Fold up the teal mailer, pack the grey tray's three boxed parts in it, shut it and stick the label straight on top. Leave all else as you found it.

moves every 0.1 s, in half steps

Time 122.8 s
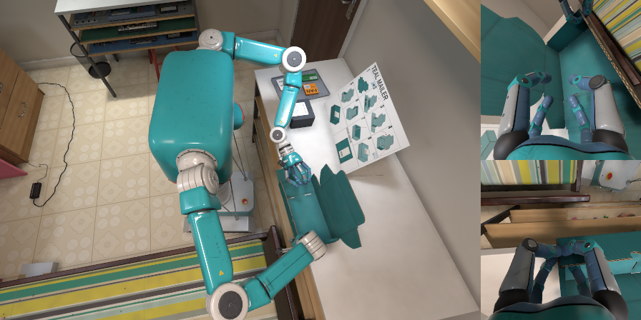C563 R557742282505599510558489581005t500494613i507500614m500512615r485500618e493672240 L563728342543537418411504454037t500525623i527500623m500474623r475500624e551667444

R483504551 L499478496500488529500t500495500i496500501m500505500r506500500
R482504557501502502500 L500480493500488529500t500495500i496500501m500505500r506500500
R482504560 L502486489501488528500t500495500i495500500m500505500r506500500
R480504561 L503488483501488528500t500495500i494500500m500505500r506500500
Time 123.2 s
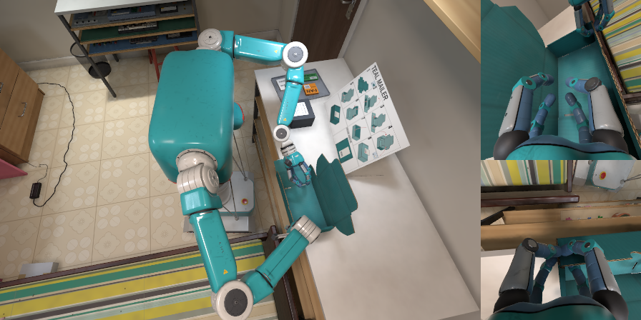C563 R554742293506599510559488580005t500494613i507500614m500512615r485500618e496676241 L564726341542547422417485446025t500518623i523500624m500479623r482500624e551661442

R480504561 L507492478500488529500t500495500i494500500m500505500r506500500
R480502561502502503500 L509494477500488529500t500495500i494500500m500505500r506500500
R480502561 L507494478500488526500t500495500i494500500m500505500r507500500
R483502559 L507492478500488526500t500495500i494500500m500506500r507500500
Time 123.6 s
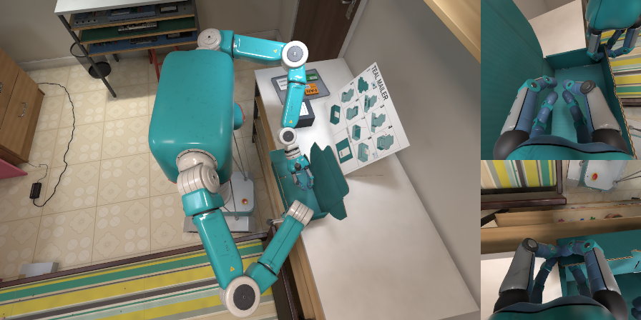C563 R550742306505599511560488579005t500494613i507500614m500512616r485500618e501682244 L566725336538555426427469439014t500512623i516500624m500485624r489500624e551656437

R483502559m500480486 L507494478501488528500t500495500i494500499m500506500r507500499
R483502554499502503500 L507494478501488528500t500494500i493500499m500506500r507500499
R484500549 L507494478501488528500t500494499i494500499m500506499r506500499
R485500543r524500482 L509498480500490526500t500494499i495500500m500506499
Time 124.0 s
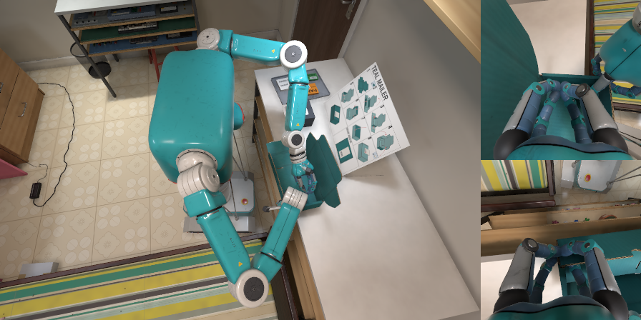C563 R547742317505599510561489579005t500494613i507500614m500512616r485500618e507688249 L568724331532563429441455433003t500507624i509500623m500491624r493500625e549651430

R488500536 L510504482501490523500t500495499i495500500m500506499
R489500531 L509512485500492519500i494500500m500506499
R492500524 L507522486500494514500t500495497i495500497m500505497r507500496
R495500515 L506520491500496507500t500492496i492500496m500508496r510500495
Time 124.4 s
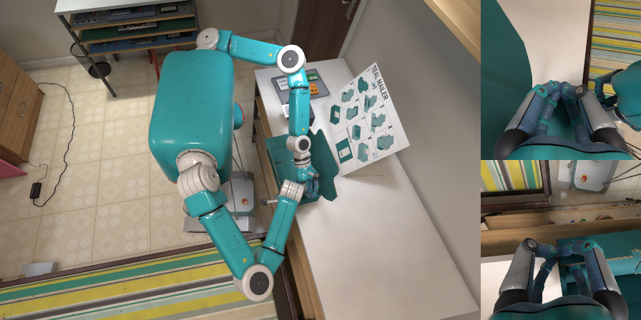C563 R546742323505599510561489578005t500494613i507500614m500512616r485500618e510691253 L569728328528567431451448430001t500507625i508500624m500492624r493500625e546649424

R495500508 L502510496
Lm500508496r509500495
L498498501500500500500t500493496i493500496
hold
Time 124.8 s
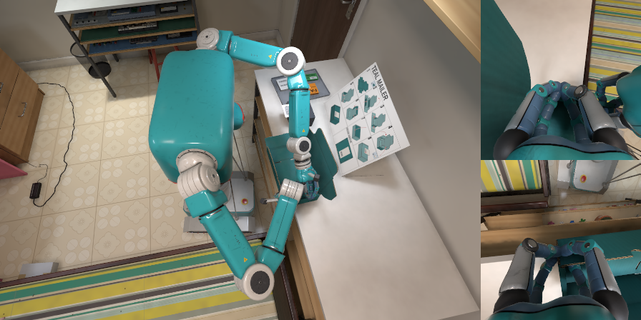C563 R546742323505599510561489578005t500494613i507500614m500512616r485500618e511692254 L570729328528567431451448430000t500506625i507500624m500493624r494500625e546650423

R498500501t500499500i493500495m500486491r518500488 Lt500494496r508500495
Rt500495503i500500499m500493496r511500493 Lm500507496
Rt500492505i504500502m500497499r507500497 Li494500497r508500496
Rt500491505i507500503m500501501r503500498
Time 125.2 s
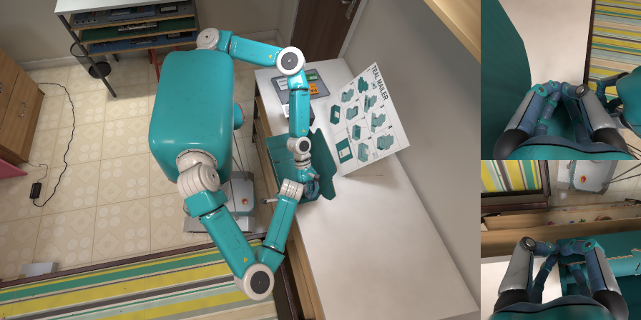C563 R545742324504599510561489579011t500487617i509500615m500512616r485500618e511692254 L570729328528567431451448430000t500507624i507500624m500493624r493500624e546650423

Rt500493503i508500504m500503502r501500499 Lt500494497
Rt500495501i508500503m500505502r499500500 Lr507500496
Rt500505500i498500501m500496501r506500500
Rt500506500m500496500r506500500
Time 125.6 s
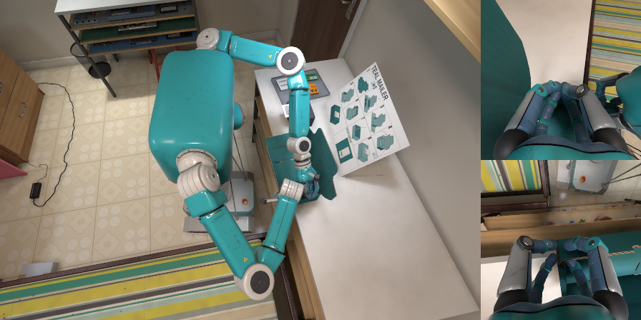C563 R545742324504599510561489579019t500483619i516500618m500515618r484500618e511692254 L570729328528567431451448430001t500507624i507500624m500493624r493500624e546650423

Rt500504501i496500500m500496500r505500500
Ri497500499r504500499 Lt500495496
Ri498500499m500498499r503500499
Lt500495497i495500497
Lm500506496
Rm500499500 Lr506500496
Rt500499500 L498500501
Ri499500499 L498508504t500495497m500506497e504516507
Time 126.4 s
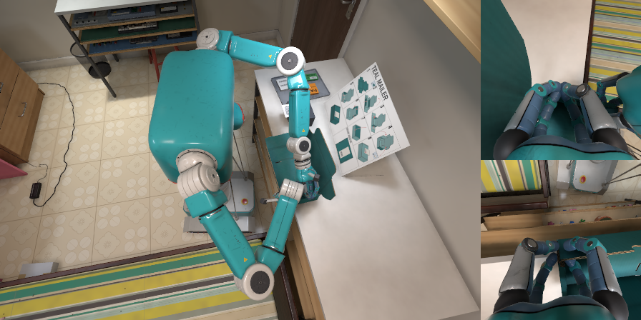C563 R545742324504599510561489579014t500487620i514500619m500514619r485500619e511692254 L570729328528567431451448430001t500507624i507500623m500493623r493500624e546651423

Rr502500499 Lr506500497e504516507
R500500500500502500500
Rt500503500i496500500m500495499r505500499
hold
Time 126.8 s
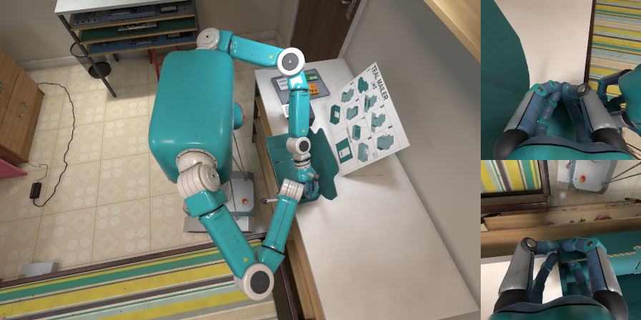C563 R545742324505599510562489578014t500487620i514500619m500514619r485500619e511692254 L570730329528567431451448430001t500507623i508500623m500493623r493500624e546652424

R500498500 Lt500496497r506500497
L500498500
Rr505500498
hold
Lm500505497
hold
